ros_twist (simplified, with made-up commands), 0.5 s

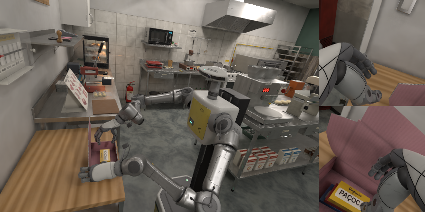R 699 -18 156, 10 0 -100, 100 1 10, 59, tips 13 14 134, 25 89 136, 7 90 135, -11 89 131. L 779 209 185, 43 -70 -57, -89 -44 -14, 35, tips 14 -25 134, 25 -76 135, 7 -76 135, -12 -76 132. Base. Camera 731 831 785, -33 -85 -40, -94 31 13

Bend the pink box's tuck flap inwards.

right_twist: {linear: {x: 0.008, y: 0.000, z: 0.220}, angular: {x: 0.02, y: -0.44, z: 0.00}}
right_gripper: {position: 0.043}
right_thumb: {thumb_x: 0.003, thumb_y: 0.011, thumb_z: 0.000}
right_index: {index_x: 0.000, index_y: -0.016, index_z: 0.000}
right_middle: {middle_x: 0.000, middle_y: -0.016, middle_z: 0.000}
right_ring: {ring_x: 0.000, ring_y: -0.016, ring_z: 0.000}
left_twist: {linear: {x: 0.000, y: 0.000, z: 0.000}, angular: {x: 0.00, y: 0.00, z: 0.00}}
left_gripper: {position: 0.035}
left_thumb: {thumb_x: 0.000, thumb_y: 0.000, thumb_z: 0.000}
left_index: {index_x: 0.000, index_y: 0.000, index_z: 0.000}
left_middle: {middle_x: 0.000, middle_y: 0.000, middle_z: 0.000}
left_ring: {ring_x: 0.000, ring_y: 0.000, ring_z: 0.000}
cmd_vel: {linear: {x: 0.000, y: 0.000}, angular: {z: 0.000}}
